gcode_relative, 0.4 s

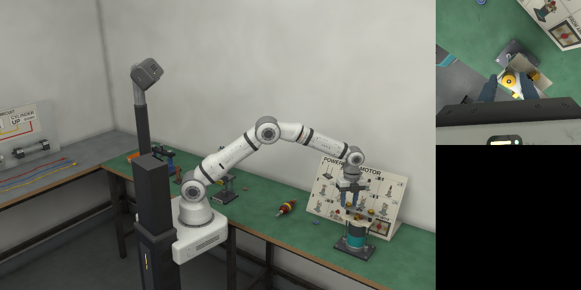R 544 -454 1014, 0 0 -100, 83 -56 0, 41. Base. Camera -795 -1213 1899, 59 71 -38, 77 -64 -3

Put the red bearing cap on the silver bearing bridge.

G91 G1 X-2.8 Y26.6 Z23.7 A0.0 B0.0 C1.7 S41.0
